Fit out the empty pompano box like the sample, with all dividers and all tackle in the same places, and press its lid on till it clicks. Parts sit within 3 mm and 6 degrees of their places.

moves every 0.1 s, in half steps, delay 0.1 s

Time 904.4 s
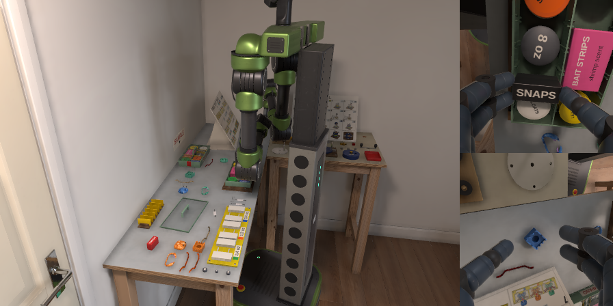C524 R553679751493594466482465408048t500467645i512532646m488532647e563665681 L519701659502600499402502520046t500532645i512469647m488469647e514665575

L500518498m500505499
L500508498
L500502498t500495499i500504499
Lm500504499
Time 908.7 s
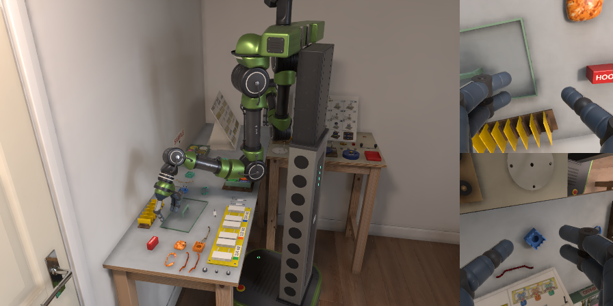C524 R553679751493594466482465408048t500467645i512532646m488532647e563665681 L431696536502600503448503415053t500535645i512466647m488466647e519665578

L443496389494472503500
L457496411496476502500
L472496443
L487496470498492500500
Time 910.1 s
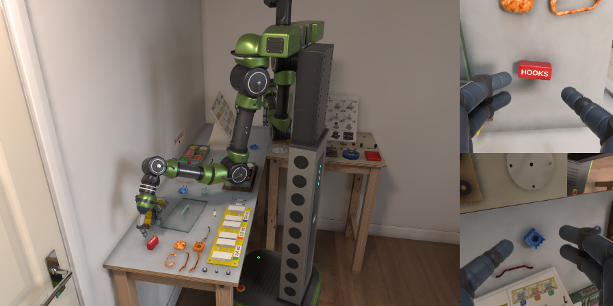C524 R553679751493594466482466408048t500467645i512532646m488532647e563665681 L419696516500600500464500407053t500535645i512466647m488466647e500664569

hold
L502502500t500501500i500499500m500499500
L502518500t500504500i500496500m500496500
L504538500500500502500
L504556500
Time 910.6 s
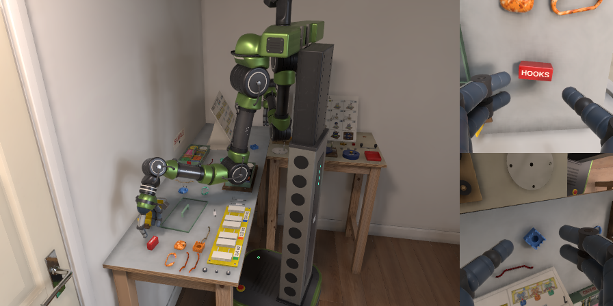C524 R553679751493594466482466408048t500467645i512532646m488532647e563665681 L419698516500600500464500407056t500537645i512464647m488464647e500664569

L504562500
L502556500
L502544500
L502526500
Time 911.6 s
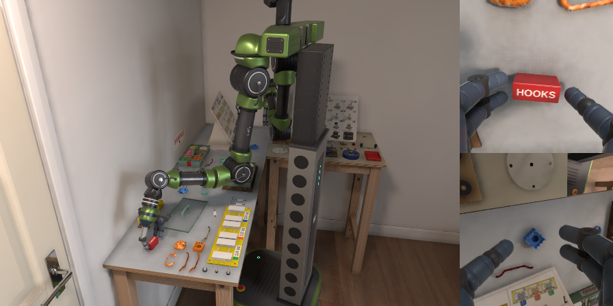C524 R553679751493594466482466408048t500467645i512532646m488532647e563665681 L420710517500600500464500407060t500539645i512462647m488462647e503664571

hold
Lt500495500i500505500m500505500
Lt500495500i500505500m500505500
Lt500495500i500505500m500505500
Lt500495500i500505500m500505500
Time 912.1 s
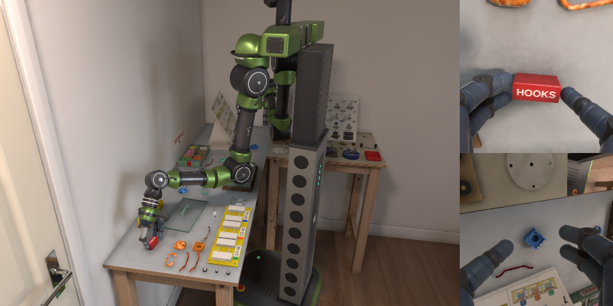C524 R553679751493594466482466408048t500467645i512532646m488532647e563665681 L420710517500600500464500407049t500533645i512468647m488468647e503664571

Lt500499500i500501500m500501500
Lt500494499i500504499m500504499
Lt500490497i500507498m500507498
Lt500488497i500509498m500509498
L502490500i500509498m500509498
L502474500
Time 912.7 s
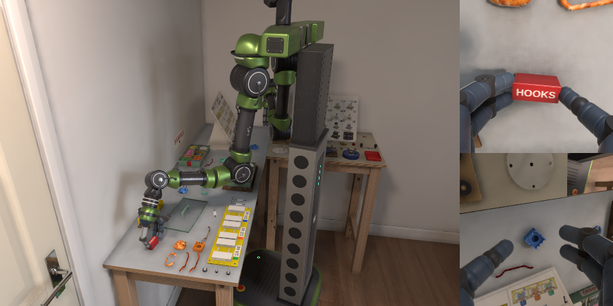C524 R553679751493594466482466408048t500467645i512532646m488532647e563665681 L420710517500600500464500407045t500531645i512469646m488469646e503664571

L502454500
L502440498
L509436511500504500500
L523442535500514500500
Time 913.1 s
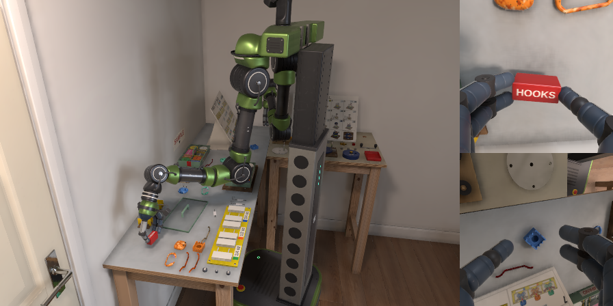C524 R553679751493594466482466408048t500467645i512532646m488532647e563665681 L420702517500600500464500407045t500531645i512469646m488469646e502664571

L543456567502524498500
L562474597502534498500
L576488619504538496500
L581494627511540493500
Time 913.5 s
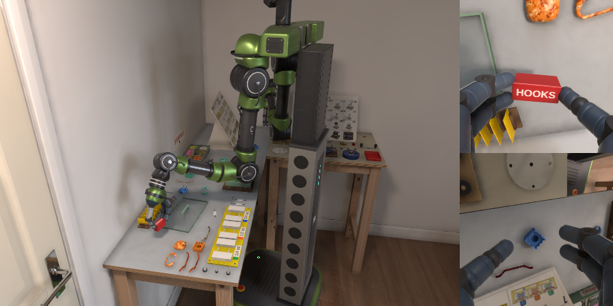C524 R553679751493594466482466408048t500467645i512532646m488532647e563665681 L427696529500600500451500413045t500531645i512469646m488469646e510665574

L581496627524540484500
L577496625535540472500
L575498625544542462500
L573498624545542454500
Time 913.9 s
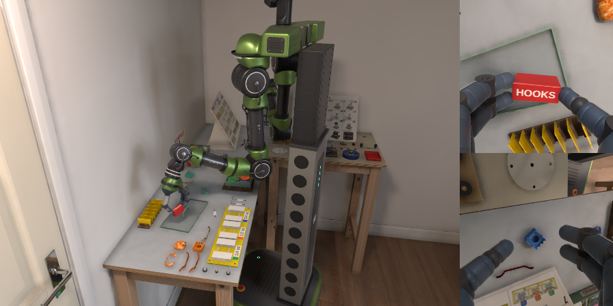C524 R553679751493594466482465408048t500467645i512532646m488532647e563665681 L442695551512599512432517428045t500531645i512469646m488469646e525665580

L575498627543542452500
L577496629537540454500
L579496629528540463500
L581498631517540474500
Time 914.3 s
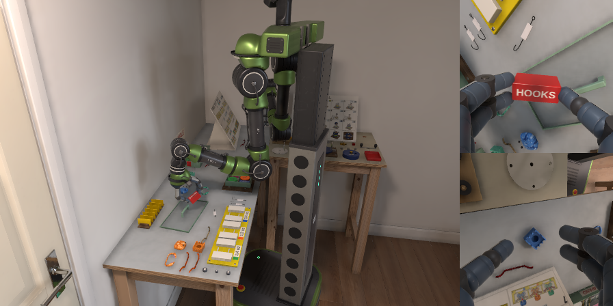C524 R553679751493594466482466408048t500467645i512532646m488532647e563665681 L456694573543586526427550454045t500531645i512469646m488469646e526665578

L576500623505538494500
L569500608492532521500
L561500591485526543500
L555500574487522551500
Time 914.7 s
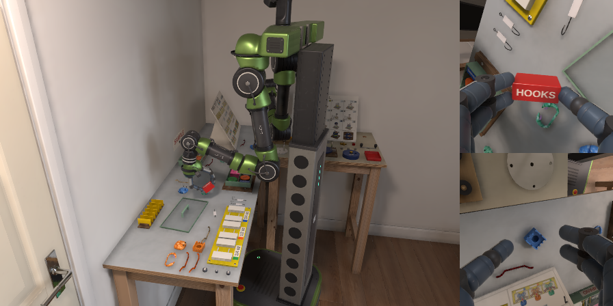C524 R553679751493594466482466408048t500467645i512532646m488532647e563665681 L468694592550585517421553470045t500531645i512469646m488469646e535663573

L547502565489520551500
L542502561491518547500
L541502565493520544500
L545502571496522538500
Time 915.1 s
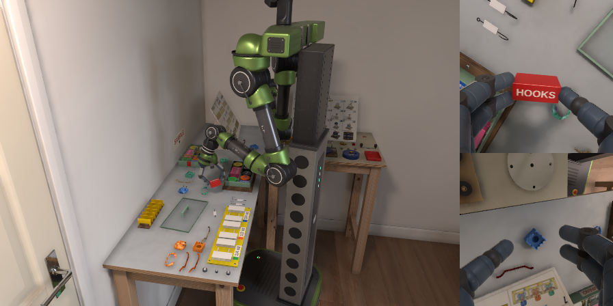C524 R553679751493594466482465408048t500467645i512532646m488532647e563665681 L477695605521598504404521479045t500531645i512469646m488469646e545657553

L548502575496524534500
L557502588497528526500
L567502608500534516500
L574502616501536506500
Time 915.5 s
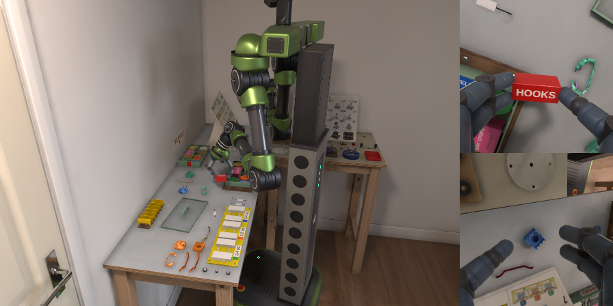C524 R553679751493594466482466408048t500467645i512532646m488532647e563665681 L486695618501600500400501494045t500531645i512469646m488469646e528656538

L574502616502536500500
L562508597500532498500
L547518571500526498500
L530520543500516498500
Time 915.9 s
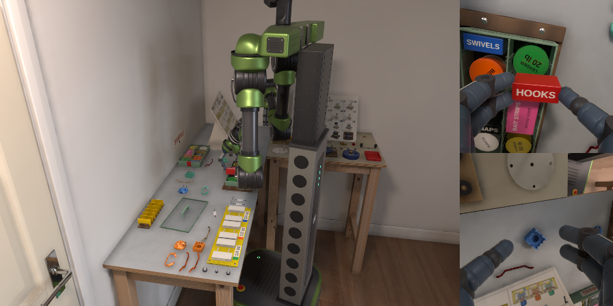C524 R553679751493594466482465408048t500467645i512532646m488532647e563665681 L498696637499600500401499514045t500531645i512469646m488469646e515661550

hold
hold
hold
hold
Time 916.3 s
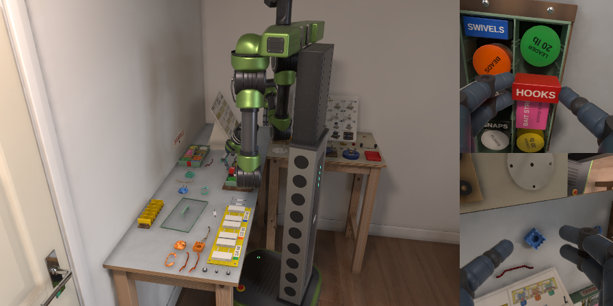C524 R553679751493594466482466408048t500467645i512532646m488532647e563665681 L501698641500600500402500519045t500531645i512469646m488469646e513662554

hold
hold
hold
L500500496
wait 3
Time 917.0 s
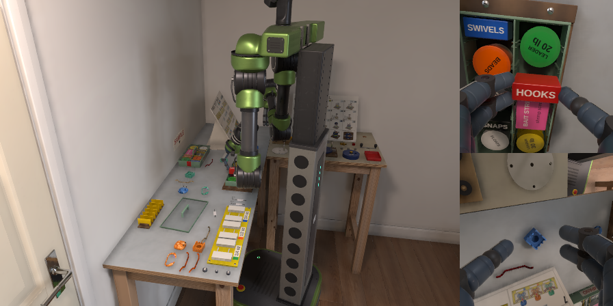C524 R553679751493594466482465408048t500467645i512532646m488532647e563665681 L500698641500600500402500519045t500531645i512469646m488469646e514662554

L500510500500502498500
L500520500501502494500t500492499i500507499m500507499
L500528500t500493499
L500528500t500494499i500506499m500506499
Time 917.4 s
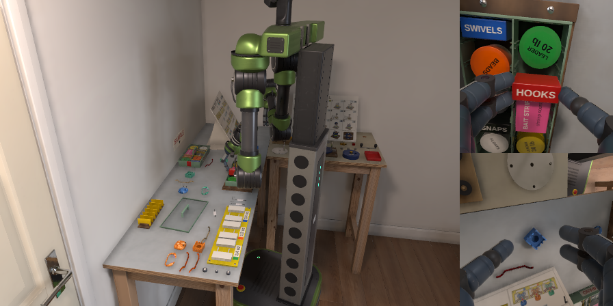C524 R553679751493594466482465408048t500467645i512532646m488532647e563665681 L500701641502600500402502520046t500531645i512469646m488469646e514662553

L500520500500500500500t500494499
Li500505499m500505499
Lt500495499
hold
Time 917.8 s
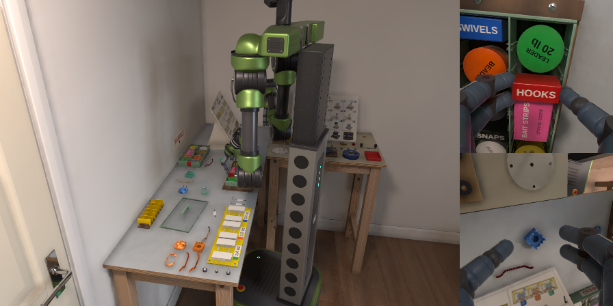C524 R553679751493594466482465408048t500467645i512532646m488532647e563665681 L500704641502600500402502520046t500532645i512469646m488469646e514662553

hold
Rt500508500i500492500m500492500 Lt500497500i500502500m500502500
Rt500512500i500488500m500488500 Lt500499500i500499500m500499500
Rt500512500m500488500 Lt500501500i500498500m500498500
Rt500512500i500488500m500488500 Lt500503500i500497500m500497500
Rt500505500i500495500m500495500
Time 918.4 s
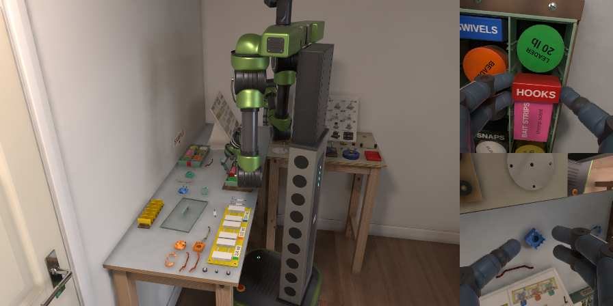C524 R553679751493594466482465408029t500477645i512523646m488523647e563665681 L500704641502600500402502520048t500533645i512468647m488468647e514662553

Rt500504499i500497499m500497499
Rt500503500i500497500m500497500
Rt500504500i500496500m500495500
hold
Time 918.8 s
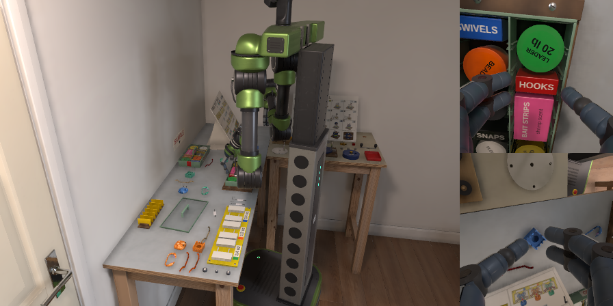C524 R553679751493594466482465408016t500484645i512516646m488517646e563665681 L500704641502600500402502520052t500535645i512466647m488466647e514662553

Rt500499500i500501500m500499500
Rt500503499i500498499m500497499
Rt500501500i500498500m500499500
Rt500503499m500497499 L502494498
Rt500505498i500496499m500496498 L502482498
Rt500506497i500495498m500495498 L491472489
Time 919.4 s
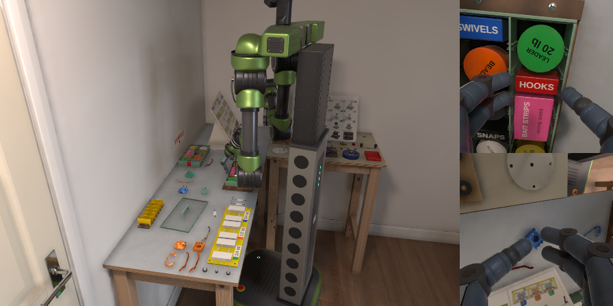C524 R553679751493594466482465408008t500487645i512513646m488512646e563665681 L500703641502600500402502520053t500535645i512466647m488466647e514662553

Rt500505498 L472470475
Ri500498499 L447472452500500502500
L421474429
Rt500494503i500504502m500504502 L408476416500500504500
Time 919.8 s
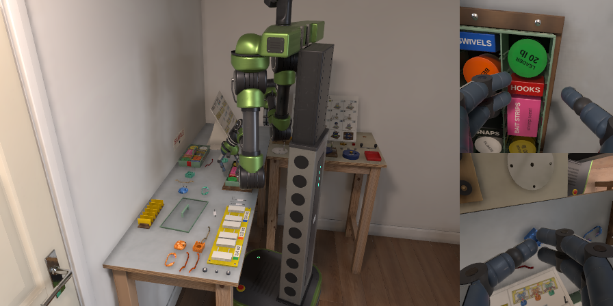C524 R553679751493594466482465408000t500493642i512509644m488508644e563665681 L494698637502600500402502520053t500535645i512466647m488466647e516661550

L405478414
Ri500503502 L418482423
Rm500502501 L434486439502500504500
L456490459
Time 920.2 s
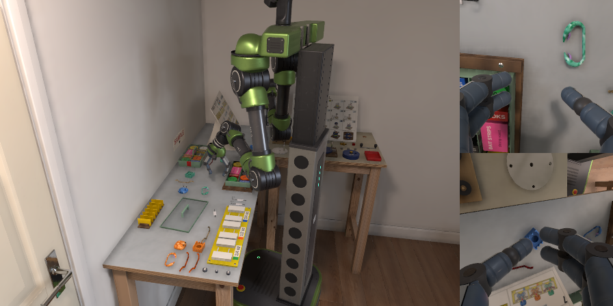C524 R553679751493594466482466408008t500487645i512512646m488511646e563665681 L478695623502600500402502520053t500535645i512466647m488466647e529658543

hold
L491498491
hold
hold
